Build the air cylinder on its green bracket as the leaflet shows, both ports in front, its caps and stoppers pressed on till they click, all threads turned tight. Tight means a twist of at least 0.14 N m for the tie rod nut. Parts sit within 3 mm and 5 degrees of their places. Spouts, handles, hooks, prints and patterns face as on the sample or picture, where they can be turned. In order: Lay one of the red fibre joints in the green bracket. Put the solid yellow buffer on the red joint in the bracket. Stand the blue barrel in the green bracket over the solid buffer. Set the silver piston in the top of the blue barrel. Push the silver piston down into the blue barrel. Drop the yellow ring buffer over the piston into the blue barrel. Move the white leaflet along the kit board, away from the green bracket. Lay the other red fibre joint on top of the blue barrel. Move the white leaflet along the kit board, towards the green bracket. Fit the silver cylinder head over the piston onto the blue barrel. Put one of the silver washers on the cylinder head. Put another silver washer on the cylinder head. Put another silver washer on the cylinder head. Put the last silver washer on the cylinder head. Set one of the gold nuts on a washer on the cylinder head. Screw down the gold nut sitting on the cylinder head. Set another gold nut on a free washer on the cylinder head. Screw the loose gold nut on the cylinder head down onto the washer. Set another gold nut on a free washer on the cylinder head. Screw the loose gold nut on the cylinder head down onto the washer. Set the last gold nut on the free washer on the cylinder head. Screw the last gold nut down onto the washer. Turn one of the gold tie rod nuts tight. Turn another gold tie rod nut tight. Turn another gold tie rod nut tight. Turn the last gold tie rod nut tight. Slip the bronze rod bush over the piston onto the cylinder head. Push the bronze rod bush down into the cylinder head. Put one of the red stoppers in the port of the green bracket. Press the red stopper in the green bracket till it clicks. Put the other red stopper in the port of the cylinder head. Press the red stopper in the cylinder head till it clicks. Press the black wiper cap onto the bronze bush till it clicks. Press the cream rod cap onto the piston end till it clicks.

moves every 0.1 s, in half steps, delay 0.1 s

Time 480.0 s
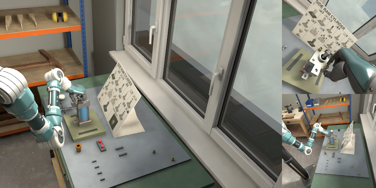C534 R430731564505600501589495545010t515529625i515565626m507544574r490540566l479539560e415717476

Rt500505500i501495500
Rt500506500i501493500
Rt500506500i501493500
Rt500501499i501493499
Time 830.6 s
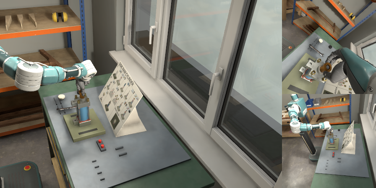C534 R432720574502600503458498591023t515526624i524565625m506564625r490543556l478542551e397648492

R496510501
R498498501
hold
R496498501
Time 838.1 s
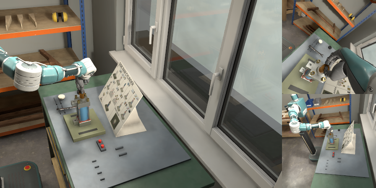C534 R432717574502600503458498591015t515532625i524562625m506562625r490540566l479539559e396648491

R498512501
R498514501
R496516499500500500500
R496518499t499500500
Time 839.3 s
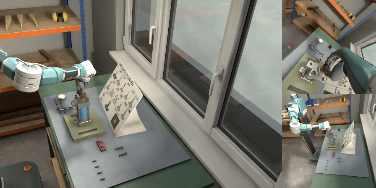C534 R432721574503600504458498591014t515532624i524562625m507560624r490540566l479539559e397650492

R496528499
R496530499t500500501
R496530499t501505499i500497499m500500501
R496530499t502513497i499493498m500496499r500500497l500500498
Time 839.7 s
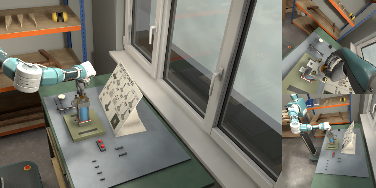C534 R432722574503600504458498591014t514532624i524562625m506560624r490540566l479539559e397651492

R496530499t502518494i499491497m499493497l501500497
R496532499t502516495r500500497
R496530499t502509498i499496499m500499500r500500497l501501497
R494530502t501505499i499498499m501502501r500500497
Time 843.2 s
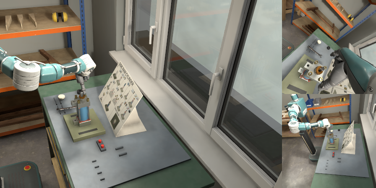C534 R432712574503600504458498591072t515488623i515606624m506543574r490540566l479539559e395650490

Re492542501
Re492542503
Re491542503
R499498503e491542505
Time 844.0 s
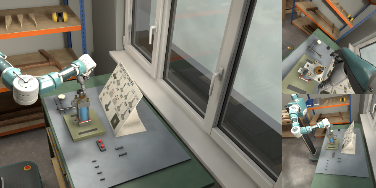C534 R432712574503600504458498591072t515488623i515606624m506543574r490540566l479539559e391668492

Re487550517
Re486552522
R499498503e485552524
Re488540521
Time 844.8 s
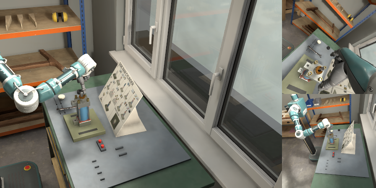C534 R432712574503600503457498590072t515488623i515606624m506543574r490540566l479539559e388681498

R494500494508492493500t500515502i500491502
R492502490511484490500t500516501i500489501
R491504486513480489500t500513500i500487500
R490506484516476486500t500511500i500488500
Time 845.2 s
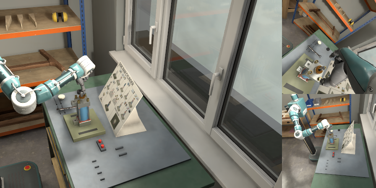C534 R431713573509599511448495586047t516506625i515592625m506543574r490540566l479539559e385681495

R490506484518474485500t499513500i499488500
R490508484518472485500t500514500i500487500
R492508484518472485500t500511500i500488500
R490510484518472485500t500509500i500488500
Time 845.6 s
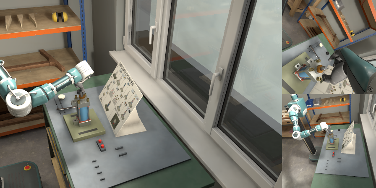C534 R430714570516595527432491573024t515521625i515576625m506543574r490540566l479539559e381682491

R491510486517474483500t500498500i500497500
R492512488517474483500t500504499i500493499m500500499r500500499
R493512487518472485500t500501500i500497500m500501500r500500501
R493514487518472485500t500504500i500496500
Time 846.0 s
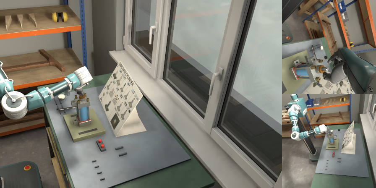C534 R429717567520588542418491557017t515525624i515569625m506543573r490540565l479539559e378683488

R494516489518472485500t500503500i500497500m500500501r500500501
R495516491518474485500t501508498i501492498m500500499r500500499
R495516493518474485500t500501500i500498500m500500501r500500499
R495516493516476486500t500504499i500496499m500500499
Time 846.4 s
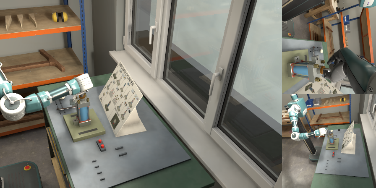C534 R429720565520579557408495539009t516530623i516564624m506544574r490540566l479539559e376685488

R495514493512478487500t500510497i501490497m500500497r500500497l500500498
R496510495509484490500t500501500i500499500m500500501r500500501l500500501
R497506497506488494500t500506499i500495499m500500499r500500499l500500499
R496502499503494497500t499493502i498508502m500500502r500500502l500500501
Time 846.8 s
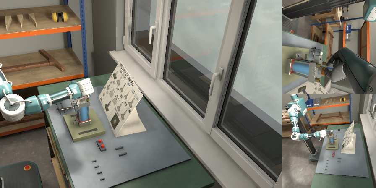C534 R429722564518573566404499527003t516534623i516560624m506543573r490540565l479539559e376687489

hold
Ri499506502
R498500501t500497501
hold
R498510501499500498500
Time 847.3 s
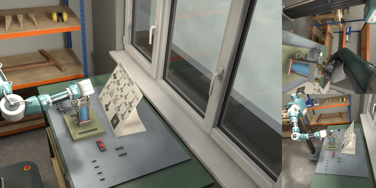C534 R429722564518573566404499526012t515528624i515566626m506543574r490540566l479539559e376687489

R496520501
R496526501
R496524501500498500500
R496522501
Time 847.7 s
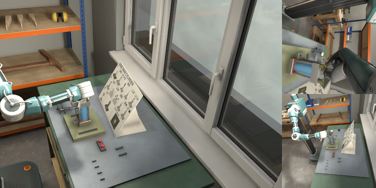C534 R429726564518573566403500526012t515528625i515566626m506543574r490540566l479539559e375688490

R496520501
R496512501
hold
R498498501
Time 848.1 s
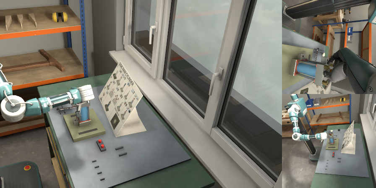C534 R428730564517573566403500525012t515528625i515566626m506543574r490540566l479539559e375689491

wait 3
Rt500507500i500493500
hold
Rt500506500i501493500
Rt500505500i501493500
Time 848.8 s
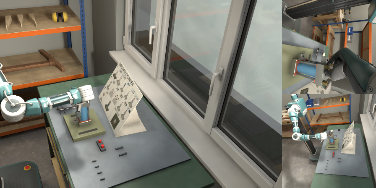C534 R429730564517573566403500525003t515533625i516559626m506543574r490540566l479539559e375689491

Rt500502499i500497499
Rt502518493i503482492m500500499r500500498l500500499
Rt504534484i507467482m500500497r500500497l500500497
Rt506543475i509459473l501500497
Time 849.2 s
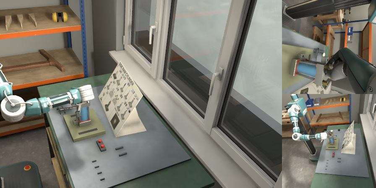C534 R429730564517573566403500525000t515535624i516557625m506544573r490540565l479539558e375689491

Rm500500497r500500497
Rt506542475m500500497r500500497l501501498
Ri509459473m500500497l500500498
Rt506541476m500500497r500500497l500500498
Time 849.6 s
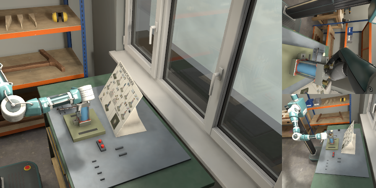C534 R429730564517573566403500525000t515536624i516557625m506544569r491540561l479540555e375689491

Ri509459472m500500497l500500498
R494498502499506498500m500500497r500500497l500501498
R494498502499516498500
R492498501500524500500i509459473m500500497r499501498l500501498
R492498501500528500500
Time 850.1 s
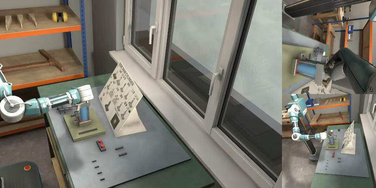C534 R429730564522573565405500532000t515536624i516557625m506544565r491540558l479540553e372689488

R492496503500528500500
R492496503499526498500m500501499r500501499l500501499
R492496503499526498500
R492496503502528499500
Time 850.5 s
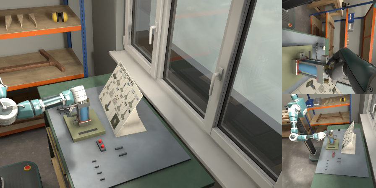C534 R428730564534573559413500550000t513535624i516556625m506545563r490541557l478542551e366689484

R494494502502522499500t510543475r500502499
hold
R496494501499504498500i509461475
hold
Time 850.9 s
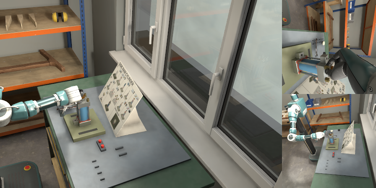C534 R428730565540573555419499559000t512535624i517556625m506545563r490543556l478542551e363689482

hold
R496496501499510498500
R494494502499518498500
R494494502499516498500
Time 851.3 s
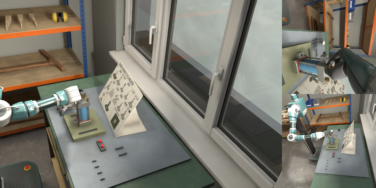C534 R428730565542573553422500563000t512535624i516556625m506545563r490543556l478542551e361689481

hold
Rt512543474i509462475
hold
R496496501501504497500
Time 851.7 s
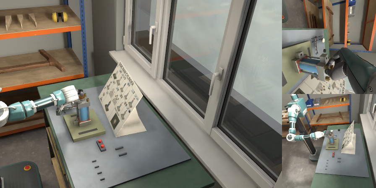C534 R428730565545573551425500566001t513535624i516556625m506545563r490543556l478542551e361689480

R494496500499512498500e492492488
R494496500499518498500
R494496500500514500500
Rt506542475i509461474
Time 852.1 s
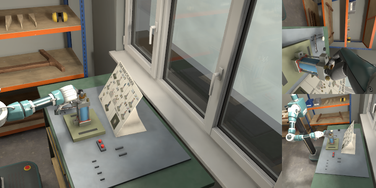C534 R430730566550572547431501572000t516538623i516555624m506545563r490543556l478542551e359688479

hold
Rt506537478
R499496498501500497500t511526484i508466476 B500500500
Rt511522486
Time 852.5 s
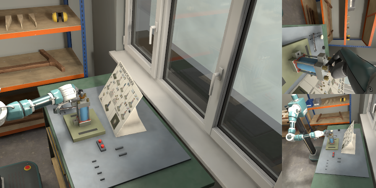C534 R428729567550572548431500573000t509554616i518548623m506545563r490543556l478542551e359689479

hold
Ri507470478
Rt511521487
R502502489t510520488i506471480
R497504484496502501500t508507497i503484490m500500502r500498502l501499502
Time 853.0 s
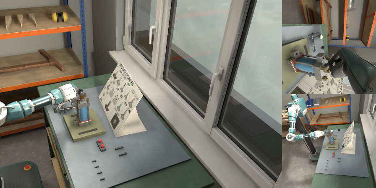C534 R428729568550571549431499572000t509555616i518546622m506546563r490543556l478542551e359689480

R493506479494502502500t506486504i500505501m500498506r500498506l501498505
R493506481t505475507i498518504m500498507r500497507l501497506
Rt505476506i498518504r500499507l500499506
Rt505481505i499513502
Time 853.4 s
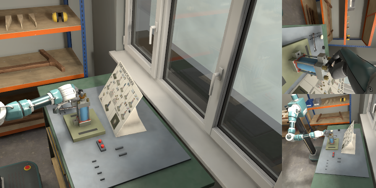C534 R428729565550572547432500573000t510541620i517559626m506544569r490540562l479539556e358688478

Rt506489502i500504500m500500502r500500502l500500502
Rt503496501i500499500m500500502r500500502l500500501
Rt501500500m500500502
Rt499502500i499499500m500500502
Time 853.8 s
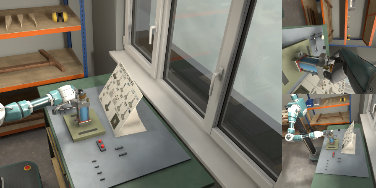C534 R428729565550573547432500573014t515526624i516566627m506544572r490540566l478539559e359688478

Rm500500502
R496496499
R496494501
R498490501
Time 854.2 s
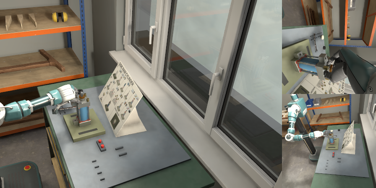C534 R428729565550573547432500573011t514528624i516565627m506544574r490540566l478539559e359688478

R498486501
R498482501
R496480501t500500501
R496480501
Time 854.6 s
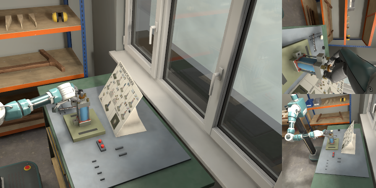C534 R428726565550573547431500573011t514528624i516565627m506544574r490540566l478539559e359686477

R496482501
hold
hold
hold
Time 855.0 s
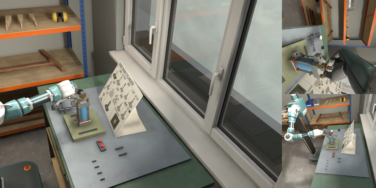C534 R428724565550573547431500573011t514528625i516565627m506544574r490540566l478539559e359685477

R498490501
R498480501
R498476501
R496482501
R496488501
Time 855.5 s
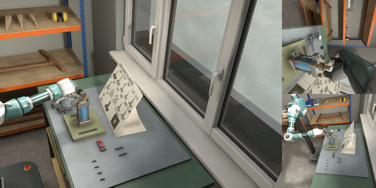C534 R428720565550573547431500573011t514528625i516565627m506544574r490540566l478539559e360684476

hold
hold
hold
R500494500501506504500t501497500i500503500
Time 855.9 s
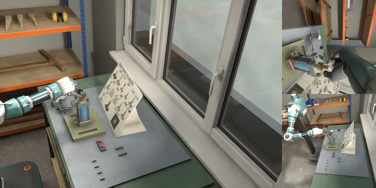C534 R428719565550573547431500573011t514528625i516565627m506544574r490540566l478539559e360683476

R503486497503512509500t501496500i500504500
R508478493505518515500
R512476492507522519500i499502500
R513482489507526521500
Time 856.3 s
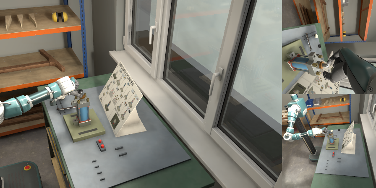C534 R430716563548576544441491580017t515525625i515569627m506544574r490540566l478539559e360682475

R515492488508528523500
R514502487510530524500e492498494
R517512488510530524500
R516522486508528523500
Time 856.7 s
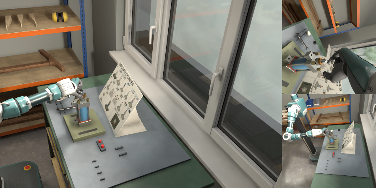C534 R433716560543581540462476589017t515525625i515569627m506544574r490540566l478539559e359682474

R517528488508528523500
R515532488510530524500
R517532488510530524500
R516532486509528525500
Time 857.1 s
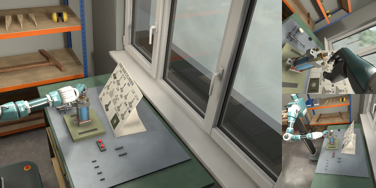C534 R437723557536585538486465593017t515525625i515569627m506544574r490540566l478539559e356685475

R516532486508528523500
R516532486508530523500
R516532486509530525500
R516532486509530525500
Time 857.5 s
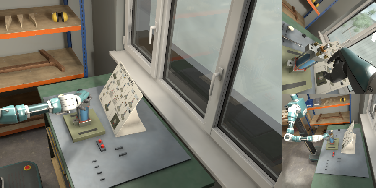C534 R441730553528589536512459590017t515525625i515569627m506544574r490540566l478539559e355688476

R517532488508528523500
R516532486508528523500
R518532485510530522500e502506506
R518532485510530524500
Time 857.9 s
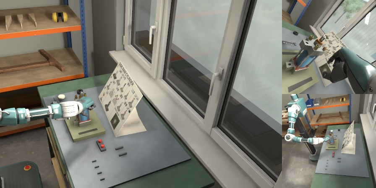C534 R445737550521590538538457582017t515525625i515569627m506544574r490540566l478539559e355690478

R516532486509528525500
R516532486508528523500
R516532486508530523500
R516532486509530525500
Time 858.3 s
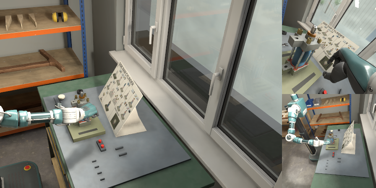C534 R448744547513591540561461569017t515525625i515569627m506544574r490540566l478539559e356691479

R516532486509528525500
R518532485508528523500
R516534486508530523500
R516532486509530525500
